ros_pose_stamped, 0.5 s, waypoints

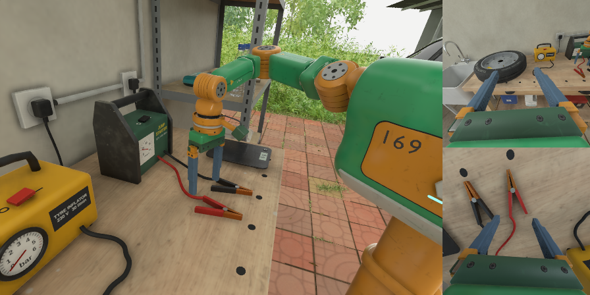R 260 -327 73, 0 3 -100, 92 39 1, 72. L 251 326 338, 78 -60 -17, -61 -79 -5, 80. Camera 478 97 404, -46 -77 -44, -88 47 9
right_pose: {position: {x: 0.2601, y: -0.3268, z: 0.0728}, orientation: {x: -0.552, y: -0.834, z: -0.014, w: 0.009}}
right_gripper: {position: 0.0721}
left_pose: {position: {x: 0.2515, y: 0.3260, z: 0.3376}, orientation: {x: 0.717, y: -0.262, z: 0.617, w: 0.192}}
left_gripper: {position: 0.0800}

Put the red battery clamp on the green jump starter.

right_pose: {position: {x: 0.2532, y: -0.3187, z: 0.0641}, orientation: {x: -0.483, y: -0.875, z: 0.002, w: -0.002}}
left_pose: {position: {x: 0.2513, y: 0.3260, z: 0.3376}, orientation: {x: 0.717, y: -0.262, z: 0.617, w: 0.192}}
